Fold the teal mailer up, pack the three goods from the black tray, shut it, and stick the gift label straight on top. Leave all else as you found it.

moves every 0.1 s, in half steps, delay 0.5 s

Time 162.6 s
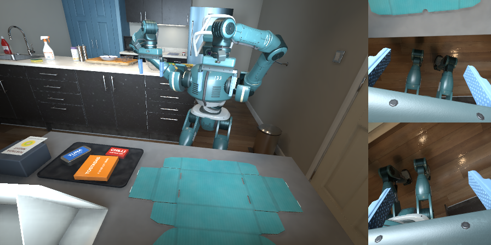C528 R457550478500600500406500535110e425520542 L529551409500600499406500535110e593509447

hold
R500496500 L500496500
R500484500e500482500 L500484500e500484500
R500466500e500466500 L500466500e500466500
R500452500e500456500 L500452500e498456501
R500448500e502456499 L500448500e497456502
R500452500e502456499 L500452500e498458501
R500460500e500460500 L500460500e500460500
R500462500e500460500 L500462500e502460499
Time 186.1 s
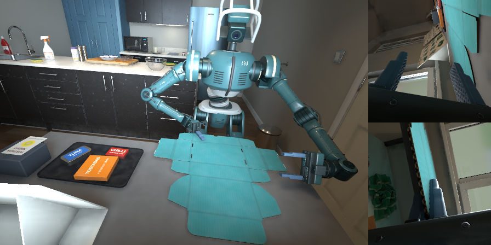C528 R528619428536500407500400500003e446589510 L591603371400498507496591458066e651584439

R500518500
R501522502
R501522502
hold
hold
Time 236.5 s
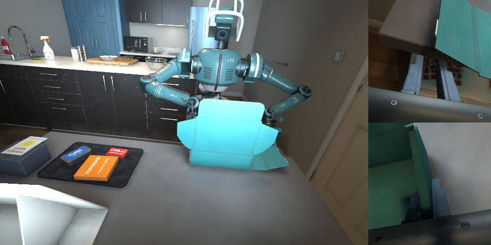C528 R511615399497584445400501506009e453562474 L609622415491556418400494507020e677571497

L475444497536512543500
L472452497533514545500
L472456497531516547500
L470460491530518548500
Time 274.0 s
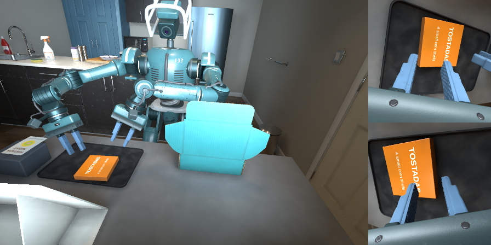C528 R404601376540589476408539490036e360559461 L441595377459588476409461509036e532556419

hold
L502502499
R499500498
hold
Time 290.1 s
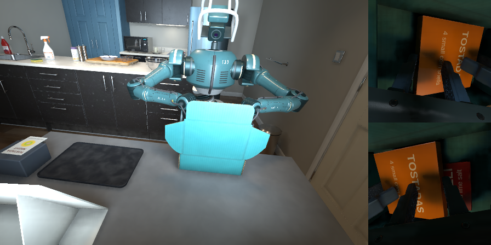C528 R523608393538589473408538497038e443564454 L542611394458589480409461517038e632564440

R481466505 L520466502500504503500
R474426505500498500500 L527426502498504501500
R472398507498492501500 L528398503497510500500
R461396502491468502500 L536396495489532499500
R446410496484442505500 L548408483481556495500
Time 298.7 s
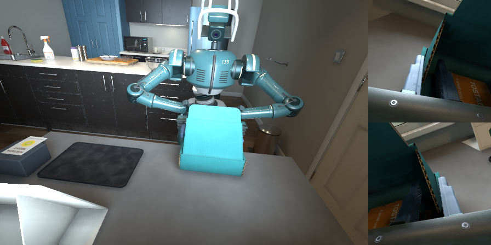C528 R505594399488511401401509513032e439572460 L558596396497510401400491502019e633573444

R420498544513508507500e440474544 L577502534507492489500e558482529
R406500503538510493500e421456561 L590506488519494488500e580454537
R414500471557512476500e426460571 L583508448531500488500e586436542
R438496460563508464500e447476559 L557508423543510490500e574440546
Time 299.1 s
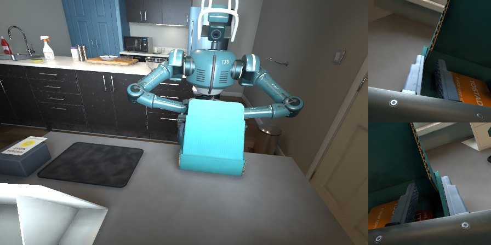C528 R505594403488511401401509513036e439573460 L558596399497510401400492502019e633574445

R464492460561504458500e473490537 L526510416549518492500e548442529
R479486466556502454500e486494521 L510508421551526493500e526438510
R490478480546498449500e489500521 L498508433549532492500
R497470492538496445500e490508523 L493508445548538490500
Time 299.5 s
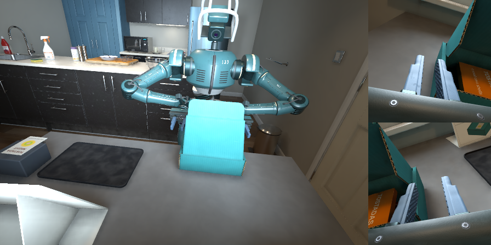C528 R492593411483524404402505519036e427568469 L572596406501517402400498498019e644569450

R500466500533494444500e493516523 L490508452544542488500
R503462508529494442500e490508526 L487508454535548490500
R505460513524494440500 L485508458528552493500
R508456514522494440500 L485508461523554494500
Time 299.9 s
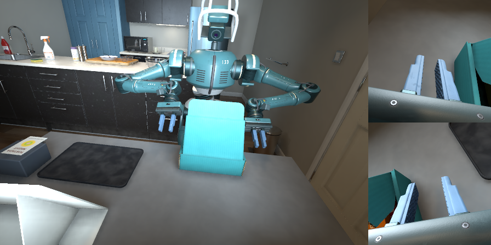C528 R482591403493566425407523529036e420565478 L580598389492550414401504511019e655556456

R515456513523496439500 L480508465512558499500
R521458514528498438500 L475510468501562504500
R525458513530498438500 L478512472496566508500
R531460511536498439500 L473510472493568508500e452562471
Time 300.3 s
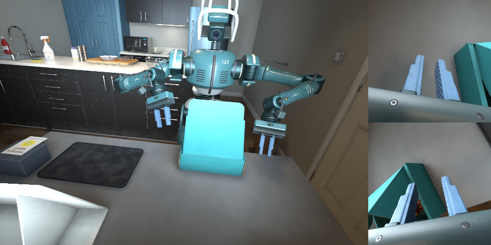C528 R482583403527579444421551534036e417566483 L578600377475575439409504542019e653545453

R537462509540500438500 L472512471492570509500e430570463
R543462507544500433500 L464520477492566509500
R549456507551500425500 L439526487493554508500
R543456507546500432500 L419528494495538504500
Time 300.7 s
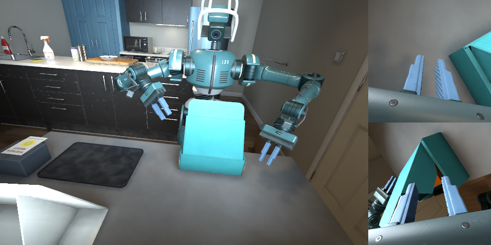C528 R484573406563567459449574544036e415567488 L574603369454581463435498576019e647546447

R522476503526500462500 L414530501497522500500
R507492502 L430524501497510500500
L463514501
L492504499
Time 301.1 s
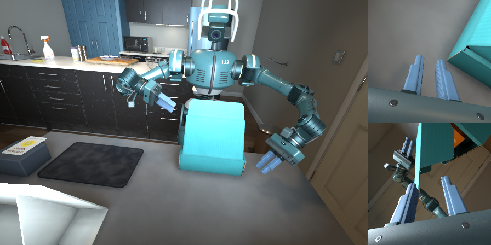C528 R492565408589540476485574566036e419573485 L568606364436576488480499598019e633558439

hold
hold
R508492481514504499500 L499500506500502500500
R516484462530506497500 L497500510500504500500
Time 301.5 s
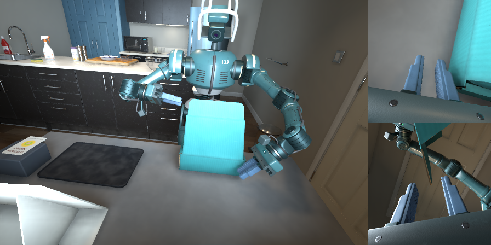C528 R497559408597514482506558581036e423579485 L551611364433574500501500600019e614562433

R521482456534506499500 L499500511500506500500
R526486462530504499500 L499500511502506499500
R538494473519504498500 L498500507
R546504484
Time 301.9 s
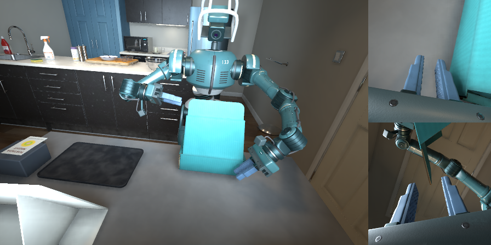C528 R497559408597514482506559581036e423579485 L550612364433574500500501600019e614562433

R551510491 L500500500
R547508492
R529504495e509498488
R509502498
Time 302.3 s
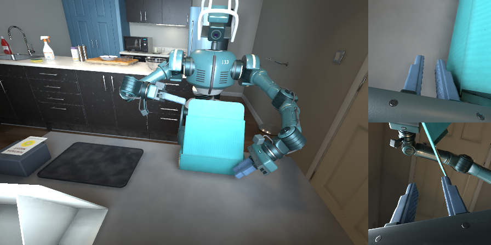C528 R501555400597517483509539592036e426576475 L549612366433574503504500600019e615562433

hold
R500500500
R500500500500500500464
hold
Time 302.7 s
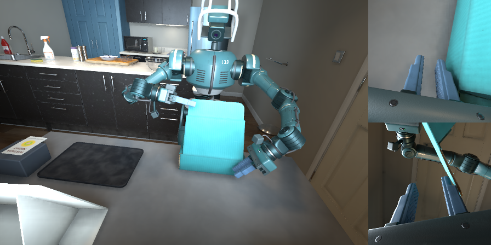C528 R512557398597516482511536593036e431577471 L549612366433574503504500600019e614562433

hold
hold
hold
hold
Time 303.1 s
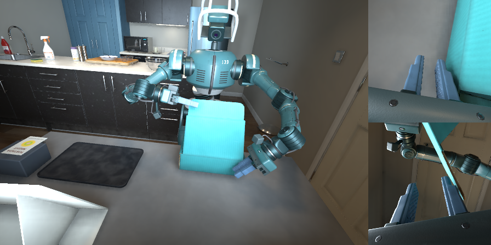C528 R513557397597516482511536593036e431577470 L549612366433574503504500600019e614562433

R501500502494500502500
R500506510467498503500
R500514520437498506500
R500518523423498509500
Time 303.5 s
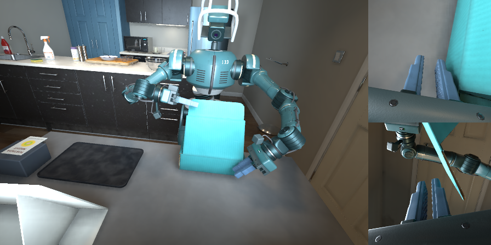C528 R513557397597516482511536593004e431577470 L549612366433574503504500600019e614562433

R502518522421498509500
R504522518422498507500
R504526515422498507500
R503528510421498509500
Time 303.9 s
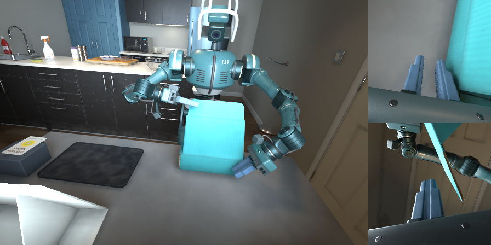C528 R513557398597516481510546588000e431578472 L549612366433574503504500600019e614562433

R502530506421498509500
R501532502421498509500
R500530497421498509500
R499530493419498510500
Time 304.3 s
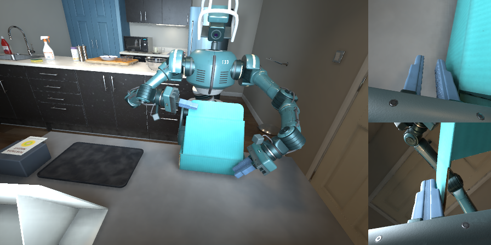C528 R513562403596509474505587549000e431587480 L549612366433574503504500600019e614562433

R501526492431500509500
R502508499481500502500
R501488504538500496500e473480501
R499476506563502494500e454464496
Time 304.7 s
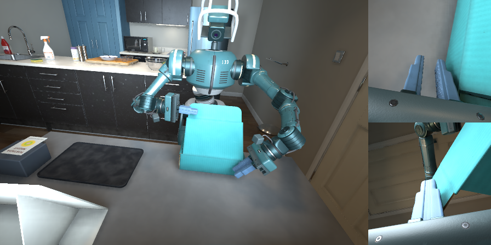C528 R513568404596499472499600492000e438598485 L549612366433574503504500600019e614562433

R499472506571502493500
R500474503571502493500
R500476500565502492500
R500484500542500495500
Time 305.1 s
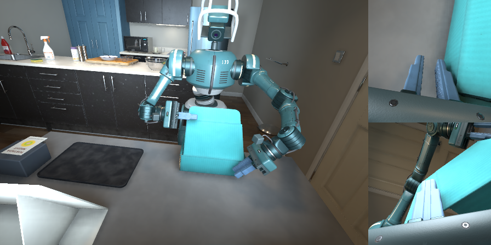C528 R513572403596492473494588453000e445604486 L549612366433574503504500600019e614562433

R498494501516500498500
hold
R500500500
R496498501500500500536
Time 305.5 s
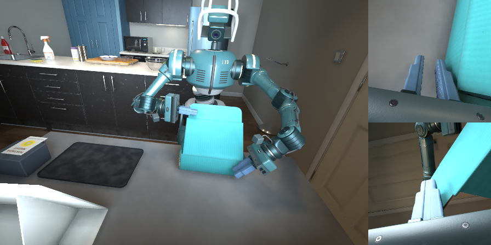C528 R513567404596501471499600501000e436596485 L549612366433574503504500600019e614562433

R476490501
R450484504
R431488513
R429496523504500499500
